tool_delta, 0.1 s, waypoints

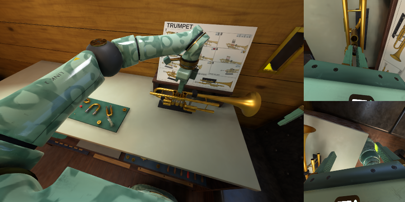R 423 285 110, 0 100 -1, 26 -1 -97, 110. L 141 338 383, 0 100 0, 49 0 87, 12. Base. Head 15 48. Camera 525, 0 74 67, 100 0 0

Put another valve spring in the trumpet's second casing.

R500500499499500500500 L500501502500500500497 B500500500 E499500
